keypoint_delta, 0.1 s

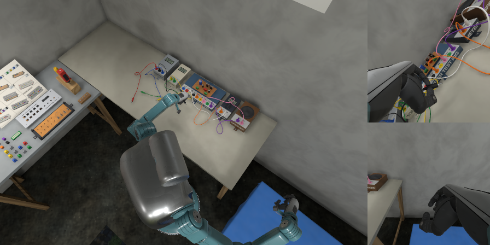R 455 1266 175, -24 86 44, 88 0 47, 9, tips 17 30 107, 18 64 108, 6 43 74. L -48 1421 865, -1 98 21, -72 14 -68, 1, tips 18 -35 106, 19 -56 107, 7 -45 63. Base. Camera 1527, -3 90 44, 100 3 0

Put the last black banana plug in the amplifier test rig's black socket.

R500500500t500500500i500500500m500500500 L532495504474484550469484542t500494497i501505497m500501500 B500500500
